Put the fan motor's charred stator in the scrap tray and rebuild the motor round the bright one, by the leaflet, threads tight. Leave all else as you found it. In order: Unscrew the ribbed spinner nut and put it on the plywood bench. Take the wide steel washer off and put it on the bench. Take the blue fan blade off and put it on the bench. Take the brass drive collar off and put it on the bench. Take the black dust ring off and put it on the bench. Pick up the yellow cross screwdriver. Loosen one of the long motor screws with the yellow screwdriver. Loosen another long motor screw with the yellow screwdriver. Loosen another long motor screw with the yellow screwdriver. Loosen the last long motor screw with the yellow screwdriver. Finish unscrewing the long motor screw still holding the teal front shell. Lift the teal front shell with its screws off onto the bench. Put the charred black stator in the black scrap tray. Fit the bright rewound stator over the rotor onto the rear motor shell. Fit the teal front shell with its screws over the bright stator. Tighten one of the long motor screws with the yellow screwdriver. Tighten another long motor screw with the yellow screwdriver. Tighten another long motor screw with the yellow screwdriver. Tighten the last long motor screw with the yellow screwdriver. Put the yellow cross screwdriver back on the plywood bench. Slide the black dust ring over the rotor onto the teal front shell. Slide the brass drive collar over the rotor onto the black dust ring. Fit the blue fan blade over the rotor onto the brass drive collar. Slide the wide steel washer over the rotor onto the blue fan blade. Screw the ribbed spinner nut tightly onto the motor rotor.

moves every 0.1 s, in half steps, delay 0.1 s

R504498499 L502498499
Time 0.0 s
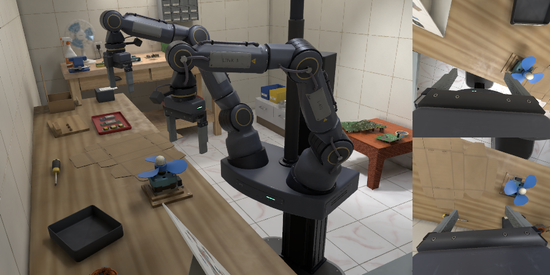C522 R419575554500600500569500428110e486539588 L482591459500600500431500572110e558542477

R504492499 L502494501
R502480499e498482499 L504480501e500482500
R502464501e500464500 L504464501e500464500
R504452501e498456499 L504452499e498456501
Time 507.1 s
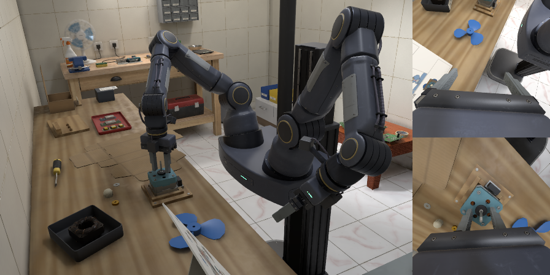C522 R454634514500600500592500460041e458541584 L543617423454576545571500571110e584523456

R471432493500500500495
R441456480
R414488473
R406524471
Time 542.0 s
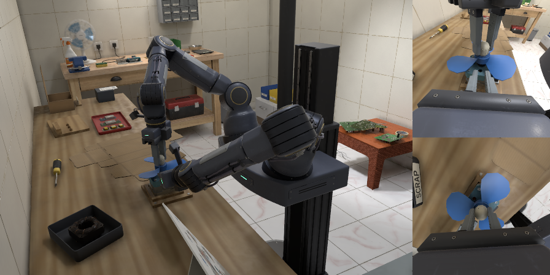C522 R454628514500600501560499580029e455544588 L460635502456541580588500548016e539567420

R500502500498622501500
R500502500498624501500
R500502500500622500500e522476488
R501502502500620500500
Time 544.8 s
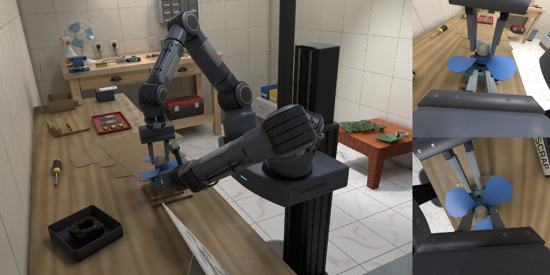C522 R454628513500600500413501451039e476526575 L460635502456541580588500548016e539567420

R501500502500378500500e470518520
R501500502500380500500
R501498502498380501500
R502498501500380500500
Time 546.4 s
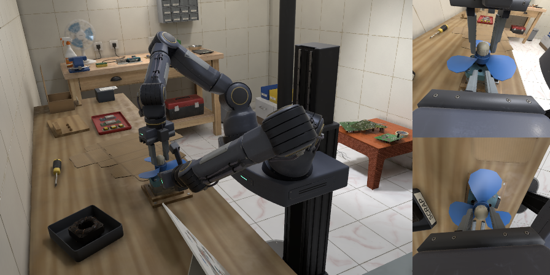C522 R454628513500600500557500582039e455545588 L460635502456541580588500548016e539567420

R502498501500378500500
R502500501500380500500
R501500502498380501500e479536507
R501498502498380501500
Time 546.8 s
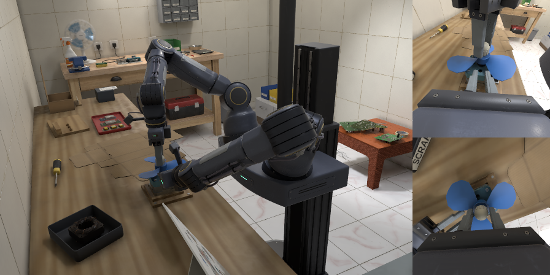C522 R454628513500600500472500596039e450552590 L460635502456541580588500548016e539567420

R501500502501378502500
R502500501501380502500e482536501
R502498501500388500462
R501498502500430500500
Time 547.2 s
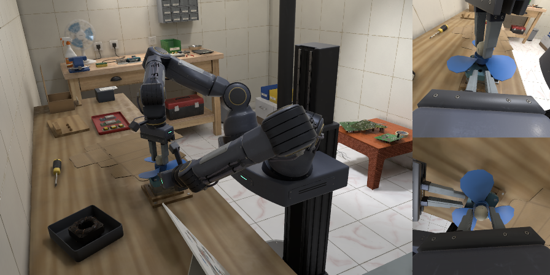C522 R454628513500600500408500538039e447559591 L460635502456541580588500548016e539567420

R502500501500474500500
hold
R502498499
hold
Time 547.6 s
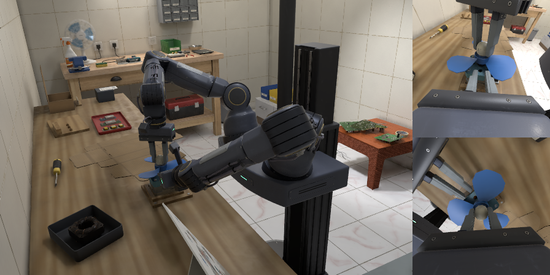C522 R454628514500600500402500518029e446560591 L460635503456541580588500548016e539567420

hold
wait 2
R502500501500550500500
R502500501500598500500e510478497
R502500501498620501500
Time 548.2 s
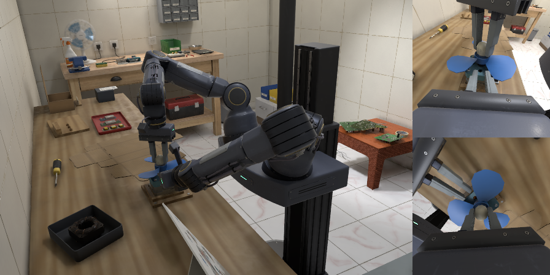C522 R454628514500600500409500541029e447557591 L460635503456541580588500548016e539567420

R501500502498622501500
R500500500500622500500e517472494
R500500500500620500500
R500500500498622501500
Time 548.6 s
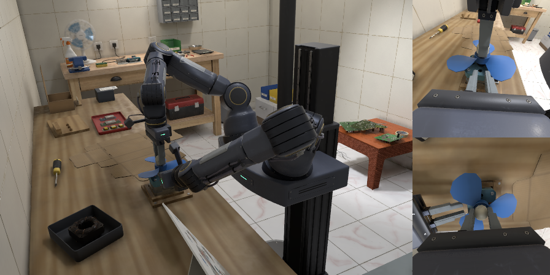C522 R454628514500600500464500593029e450552590 L460635502456541580588500548016e539567420

R501500502498618501500e517472494
R502500499500620500500
R500500500500620500500
R501500502498620501500e522474490
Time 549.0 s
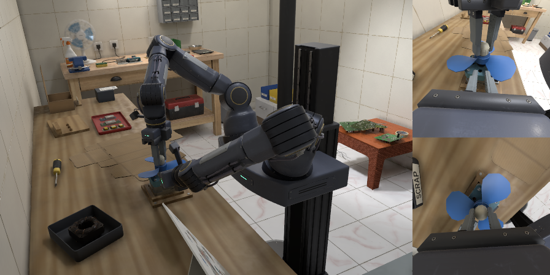C522 R454628514500600501551499586029e455545588 L460635503456541580588500548016e539567420

R501500502498620501500
R502500501500622500500
R502500499500620500500
R502500501500620500500e519478487
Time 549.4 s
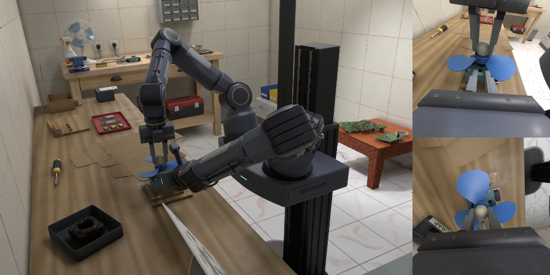C522 R454628513500600500600500503029e462537585 L460635502456541580588500548016e539567420

R502500501500622500500
R501500502500618500500
R502500501500622500500
R502500501500620500500e521484484
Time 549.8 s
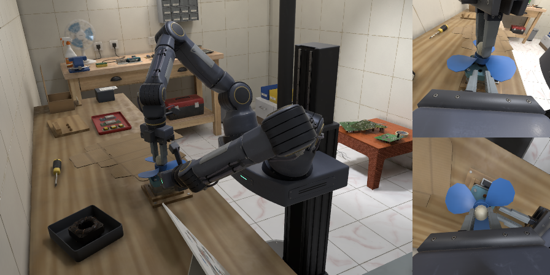C522 R454628513500600500565500424029e467532581 L460635502456541580588500548016e539567420

R502500501500624500500
R501500502500620500500
R502500501500618500500
R502500501500620500500
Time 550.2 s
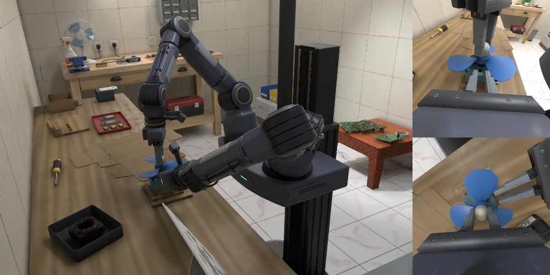C522 R454628514500600500480500402029e472528578 L460635502456541580588500548016e539567420

R502500501500620500500e518488483
R502500499500622500500
R500500500500622500500
R502500499500620500500
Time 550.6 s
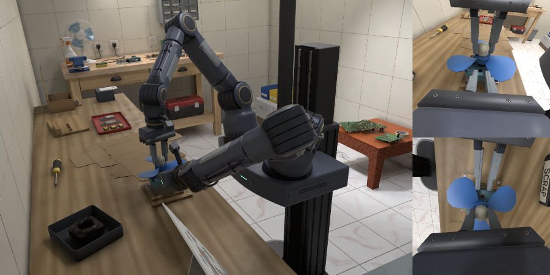C522 R454628514500600500411500454029e477525574 L460635503456541580588500548016e539567420

R502500499500612500510
R502500499498572501500
hold
hold
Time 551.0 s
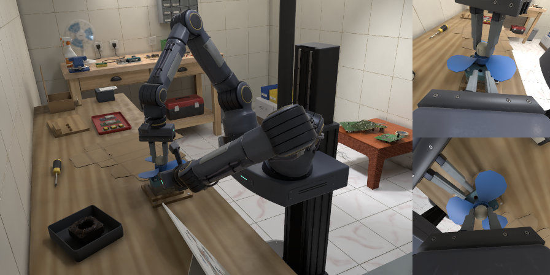C522 R454628514500600500401500517029e481524571 L460635502456541580588500548016e539567420

R501500502500500500500
hold
R501498502500492500500
R502498501500448500500
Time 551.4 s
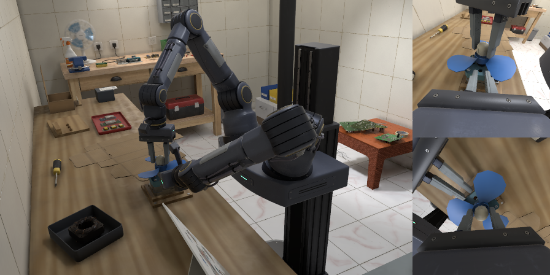C522 R454629513500600500402500518039e481524571 L460635502456541580588500548016e539567420

R501500502500404500500
R501500502500384500500
R501498502500382500500
R502498501500380500500
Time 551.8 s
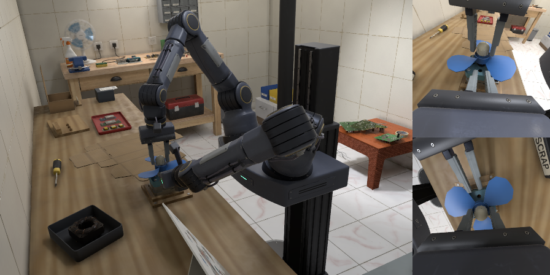C522 R454629513500600500413500450039e476526574 L460635502456541580588500548016e539567420

R502498501500380500500e472518520
R501500502500380500500
R501500504500382500500
R502498501500380500500
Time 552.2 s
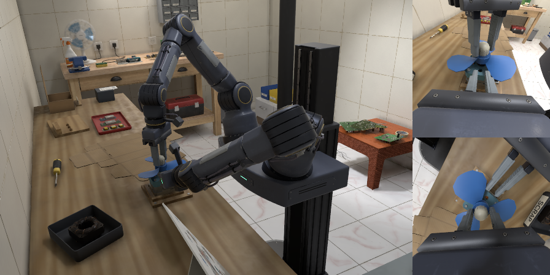C522 R454629513500600500473500404039e472528578 L460635502456541580588500548016e539567420

R502498501500380500500e472522518
R501500502500380500500
R501500502500380500500
R501498502500380500500
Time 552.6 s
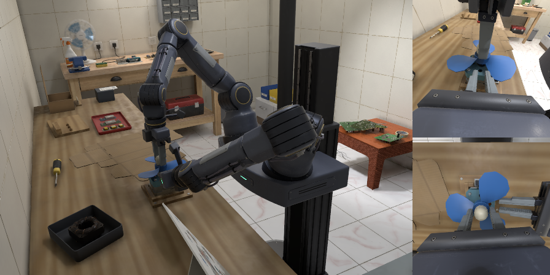C522 R454629514500600500568500426039e466534582 L460635502456541580588500548016e539567420

R501498502500380500500e473524515
R502500501498380501500
R502500501500378500500
R502498501501378502500e472530513
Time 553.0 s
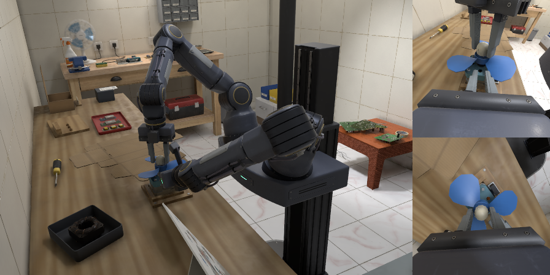C522 R454629514501600500600499495039e462537585 L460635502456541580588500548016e539567420

R502498501501382502500
R501500502500378500500
R500500500500378500500
R501498502500378500500e476534510
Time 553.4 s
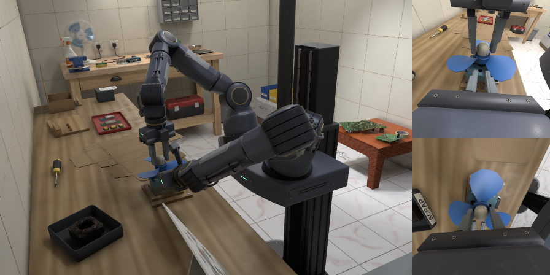C522 R454628513500600500557500582039e455545588 L460635502456541580588500548016e539567420

R502498501500382500500
R502500501500378500500
R502500501498378501500e477536508
R502498501500380500500
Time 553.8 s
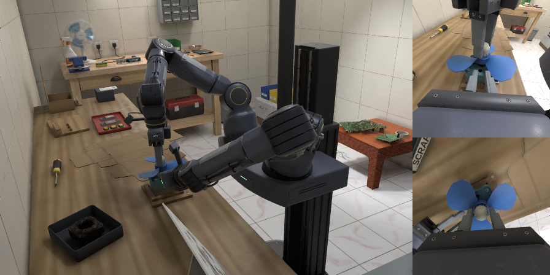C522 R454628513500600500471500596039e451552590 L460635502456541580588500548016e539567420

R501498502500382500500
R500498500500378500500e481536505
R501500502498386501462
R502500501498430501500
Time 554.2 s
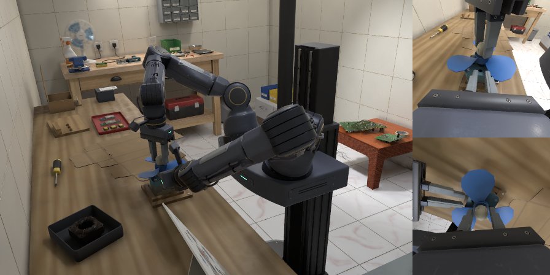C522 R454628513500600500412500547039e448557591 L460635502456541580588500548016e539567420

hold
hold
hold
hold
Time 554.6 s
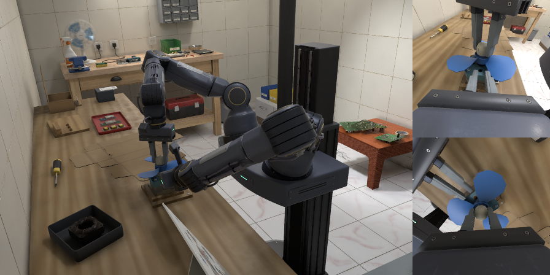C522 R454628513500600500402500518029e447559591 L460635503456541580588500548016e539567420

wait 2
R501500502500548500500e503494497
R501502502500598500500
R501502502500620500500
R502502501502620499500e516470492
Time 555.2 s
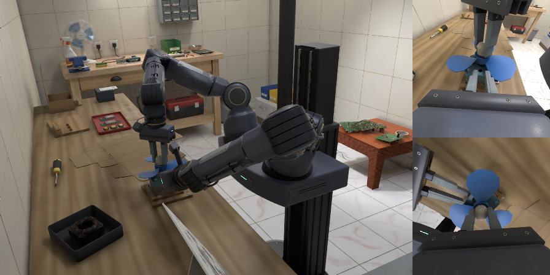C522 R454628513500600500420500560029e449555591 L460635503456541580588500548016e539567420

R502502501500620500500
R502502501500620500500
R502502501499622498500e518472489
R502502499499622498500
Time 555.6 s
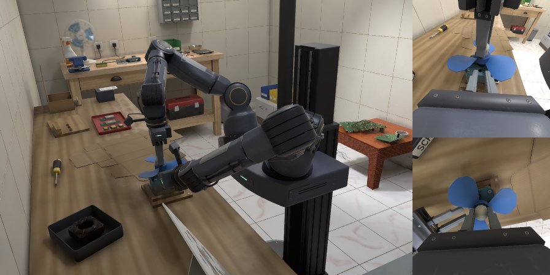C522 R454628514500600500497500600029e453548589 L460635503456541580588500548016e539567420

R502502499500622500500
R502502501500622500500e520474489
R501502502498622501500
R501502502498620501500
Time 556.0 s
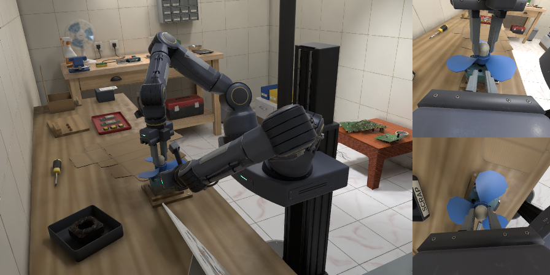C522 R454628514500600501577500564029e458541587 L460635502456541580588500548016e539567420

R500502500500618500500
R502502499500620500500e519478487
R502502501498622501500
R502502501498620501500
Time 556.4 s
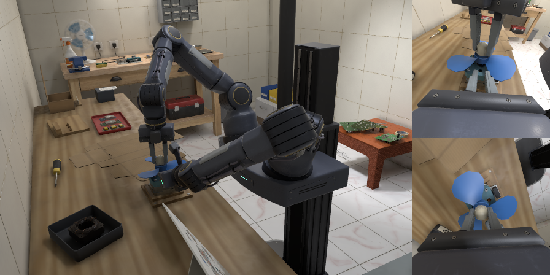C522 R454628513500600501598500480029e463536584 L460635502456541580588500548016e539567420

R502502501500620500500
R502502499500620500500e521482484
R502502501498622501500
R501502502498620501500
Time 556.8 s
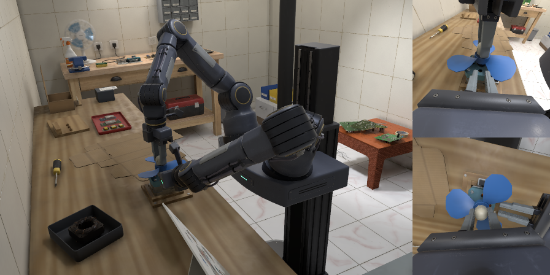C522 R454629514500600501546501411029e468531580 L460635502456541580588500548016e539567420

R500502500498622501500
R502502499498622501500
R502502499498622501500e521486484
R502502499498618501500
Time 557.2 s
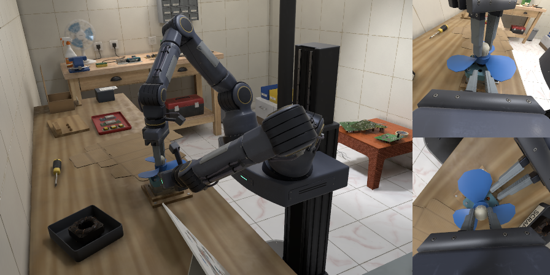C522 R454629514500600501459501409029e474527576 L460635502456541580588500548016e539567420

R500502500498620501500
R500502500498622501500
R502502499498622501500
R502502499498614501510
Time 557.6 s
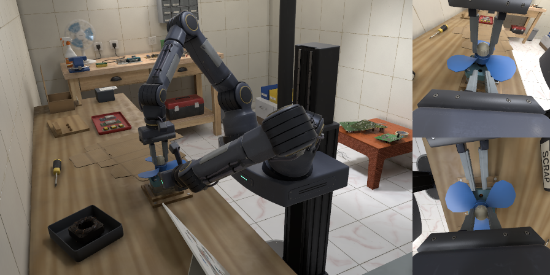C522 R454629514501600501403501474029e479524572 L460635502456541580588500548016e539567420

R500502500499572502500
R500500500501528502500
hold
R502500501498492501500
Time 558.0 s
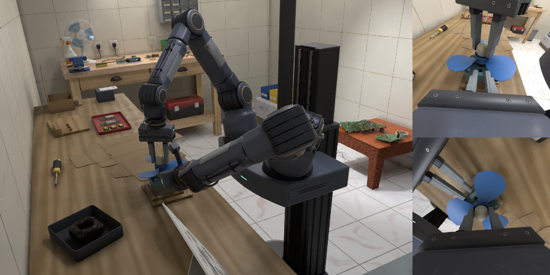C522 R453629513500600501402500518039e482524570 L460635502456541580588500548016e539567420

R503500503498448501500
R503498503500404500500
R501498502500384500500
R500498500500378500500
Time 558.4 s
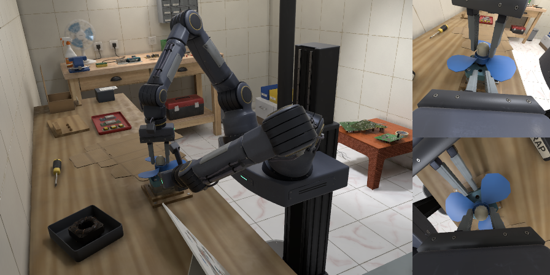C522 R454629514500600500402500483039e480524572 L460635502456541580588500548016e539567420

R501500502500380500500e470516520
R502500501500380500500
R502500501500382500500
R502498501500378500500
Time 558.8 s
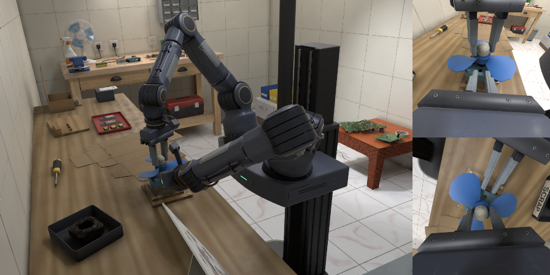C522 R454629513500600500462500408039e473528577 L460635502456541580588500548016e539567420

R501498502500378500500e470520520
R501498502500378500500
R501500502500380500500
R502500501500380500500
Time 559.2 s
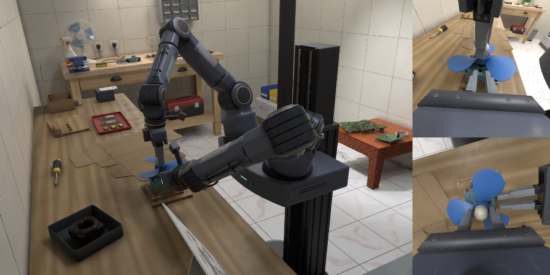C522 R454629513500600500549500413039e468532581 L460635502456541580588500548016e539567420

R502500501500378500500e472524518
R502498501500382500500
R501498502500380500500
R501500502500380500500
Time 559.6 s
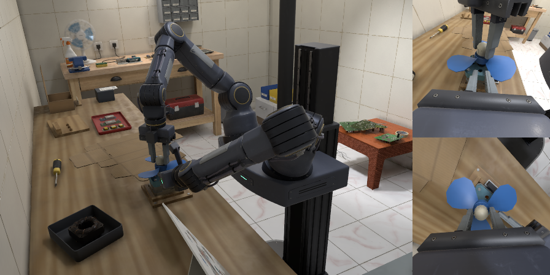C522 R454629513500600500599500484039e462537584 L460635502456541580588500548016e539567420

R501500502499378502500e473530515
R502498501498378501500
R502498501500380500500
R501500502501380502500
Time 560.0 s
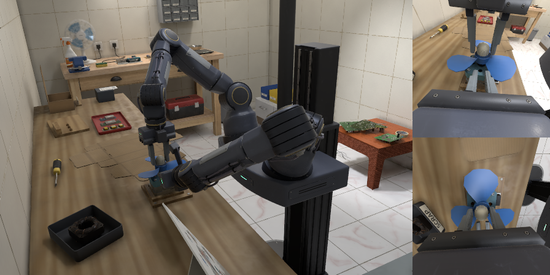C522 R454629513501600500574500568039e457543587 L460635503456541580588500548016e539567420

R501500502501382502500e476534510
R502500501500380500500
R502498501500380500500
R501498502500378500500e477534508
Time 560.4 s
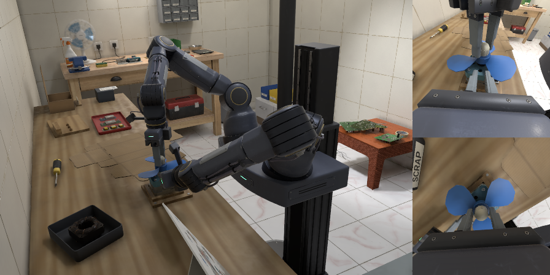C522 R454629513500600500493500600039e452549589 L460635502456541580588500548016e539567420

R502500501500382500500
R501500502500382500500
R502498501501380502500e481536505
R502498501500388500462
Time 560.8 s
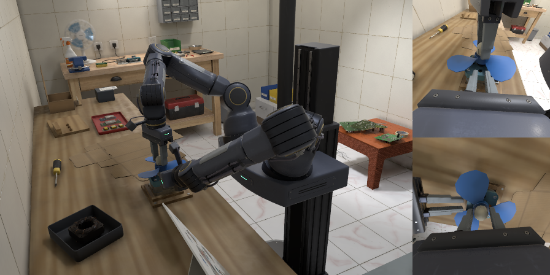C522 R454629513500600500418500558039e448556590 L460635502456541580588500548016e539567420

R502500501500428500500
R501500502498476501500
hold
hold
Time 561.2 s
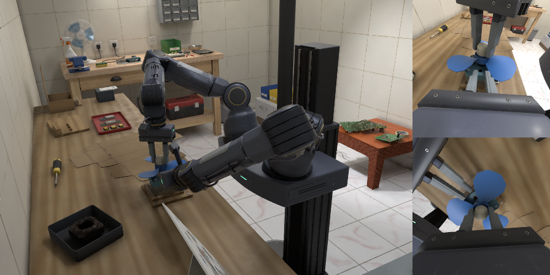C522 R454629514500600500402500517029e447559591 L460635502456541580588500548016e539567420

hold
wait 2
R500500500500550500500
R500500500500600500500e511476493
R502500501500622500500
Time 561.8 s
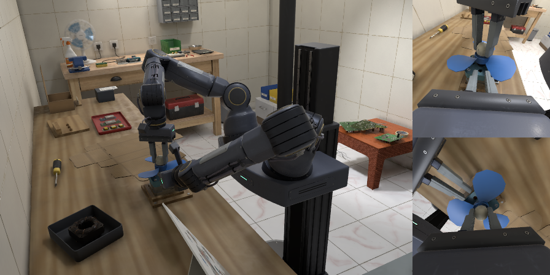C522 R454629513500600500409500542029e448556591 L460635503456541580588500548016e539567420

R502500501500618500500
R502500501500618500500e519470493
R502500501500622500500
R502500501500622500500
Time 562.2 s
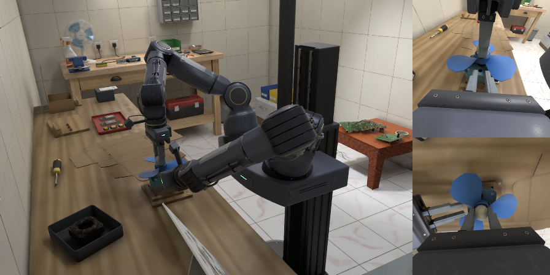C522 R454629514500600500475500597029e452549589 L460635502456541580588500548016e539567420

R500500500500620500500e518474491
R500500500500622500500
R501500502498620501500
R501500502498622501500
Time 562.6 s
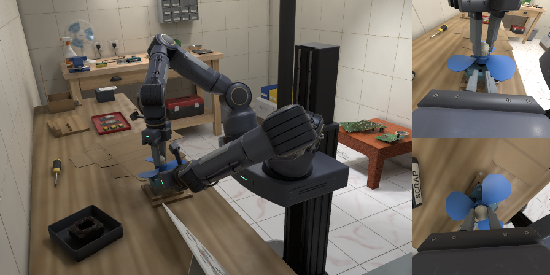C522 R454629514500600500560499580029e457542587 L460635503456541580588500548016e539567420

R502500499500620500500e519476487
R502500499500620500500
R502500501500620500500
R501500502500620500500
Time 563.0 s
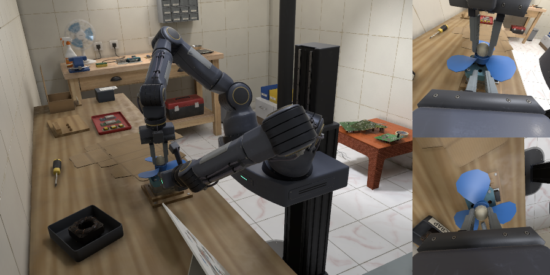C522 R454629514500600500599500513029e461538585 L460635503456541580588500548016e539567420

R501500502500622500500e519480487
R502500501500620500500
R502500501500620500500
R502500501500618500500
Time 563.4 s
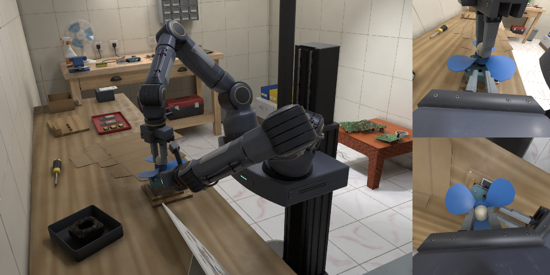C522 R454629514500600500564500423029e468532581 L460635502456541580588500548016e539567420

R502500501500622500500e521484484
R502500501500620500500
R501500502500618500500
R500500500500620500500
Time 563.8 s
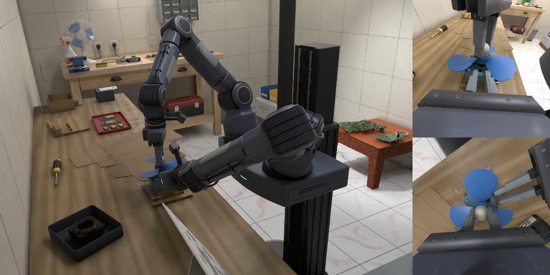C522 R454629514500600500480500402029e473528577 L460635502456541580588500548016e539567420

R502500499500620500500
R502500501500620500500e522490482
R502500501500618500500
R502500501500620500500
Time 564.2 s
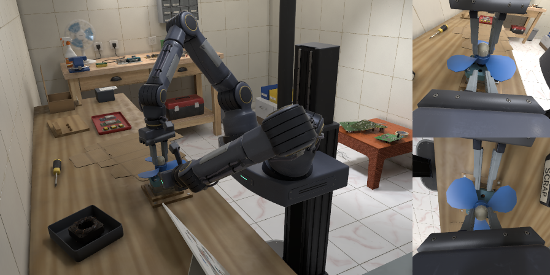C522 R454629514500600500411500454029e478525573 L460635502456541580588500548016e539567420

R502500501500612500510
R502500499500572500500
hold
R500500500498504501500
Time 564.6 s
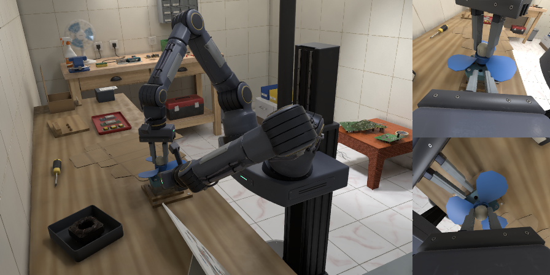C522 R454629514500600501402500517029e482523570 L460635502456541580587500549016e539567420

hold
hold
R502498501500492500500
R502498501500456500500
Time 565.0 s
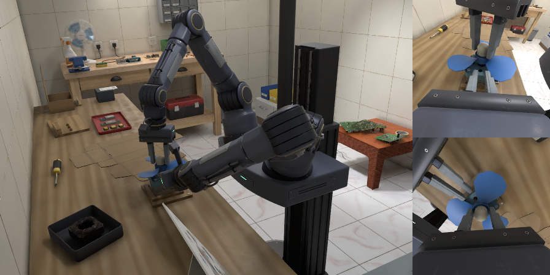C522 R454629513500600500402500518039e482523570 L460635502456541580588500548016e539567420

R501498502500416500500e473510517
R501498504500398500500
R501500504500392500500
R502500501500394500500
